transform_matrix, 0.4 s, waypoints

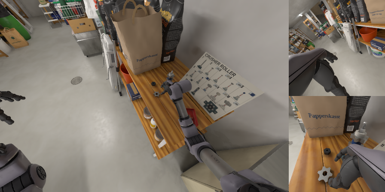R 611 -327 68, 18 43 -88, 85 -52 -8, 34, tips 14 12 124, 23 80 125, 5 43 74, -11 40 66, -27 38 59. L 592 425 311, 0 0 -100, -100 0 0, 96, tips 15 12 123, 26 -105 124, 5 -106 125, -16 -106 122, -40 -102 103. Base. Camera 226 -25 682, 52 -20 -83, -36 -93 0
right matrix: 0.499 0.847 0.182 0.611 0.733 -0.525 0.433 -0.327 0.462 -0.083 -0.883 0.068; gripper: 0.034; thumb: 0.014 0.012 0.124; index: 0.023 0.080 0.125; middle: 0.005 0.043 0.074; ring: -0.011 0.040 0.066; little: -0.027 0.038 0.059
left matrix: 0.000 -1.000 0.000 0.592 -1.000 0.000 0.001 0.425 -0.001 0.000 -1.000 0.311; gripper: 0.096; thumb: 0.015 0.012 0.123; index: 0.026 -0.105 0.124; middle: 0.005 -0.106 0.125; ring: -0.016 -0.106 0.122; little: -0.040 -0.102 0.103
base: 0.000 0.000 0.000

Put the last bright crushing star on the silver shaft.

right matrix: 0.494 0.850 0.183 0.617 0.736 -0.521 0.433 -0.312 0.463 -0.079 -0.883 0.045; thumb: 0.015 0.014 0.124; index: 0.023 0.079 0.125; ring: -0.011 0.040 0.065
left matrix: 0.000 -1.000 0.000 0.592 -1.000 0.000 0.000 0.425 0.000 0.000 -1.000 0.310
